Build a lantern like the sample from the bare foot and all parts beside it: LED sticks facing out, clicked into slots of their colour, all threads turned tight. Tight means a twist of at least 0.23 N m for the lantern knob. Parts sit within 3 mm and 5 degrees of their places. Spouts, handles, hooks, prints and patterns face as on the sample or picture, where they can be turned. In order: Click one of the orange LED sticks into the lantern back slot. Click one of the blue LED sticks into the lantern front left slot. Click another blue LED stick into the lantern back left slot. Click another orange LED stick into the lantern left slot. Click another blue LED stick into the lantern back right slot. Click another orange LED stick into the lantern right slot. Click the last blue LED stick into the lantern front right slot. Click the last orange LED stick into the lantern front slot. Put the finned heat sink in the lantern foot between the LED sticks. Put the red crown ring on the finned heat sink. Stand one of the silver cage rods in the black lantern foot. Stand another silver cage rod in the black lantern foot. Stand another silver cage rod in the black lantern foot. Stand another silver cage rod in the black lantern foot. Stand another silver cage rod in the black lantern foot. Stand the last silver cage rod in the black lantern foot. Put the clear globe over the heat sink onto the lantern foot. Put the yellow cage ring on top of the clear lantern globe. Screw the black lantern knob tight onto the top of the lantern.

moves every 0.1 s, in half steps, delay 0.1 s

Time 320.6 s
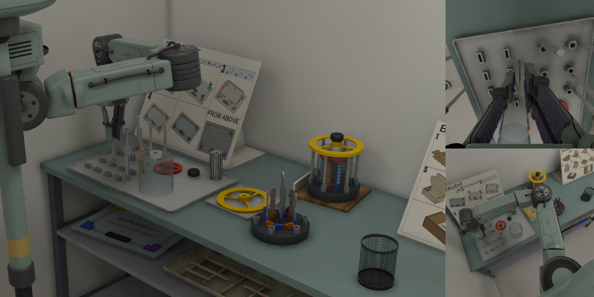C522 R426684734500600500576500565013e477614660

hold
hold
R500500500500500500487
hold
hold
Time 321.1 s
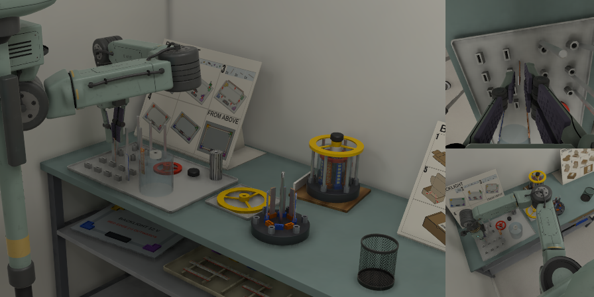C522 R426685735500600500576500565011e477615660

hold
hold
hold
hold
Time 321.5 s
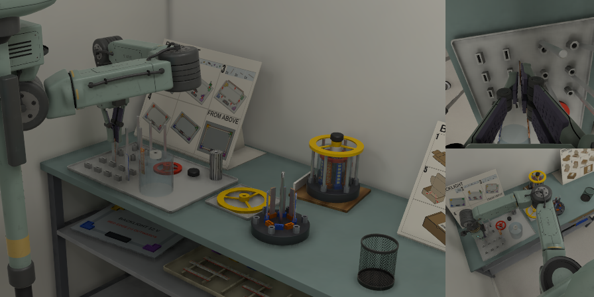C522 R426685735500600500576500565003e477615660

hold
R500484500
R500466500
R500436500
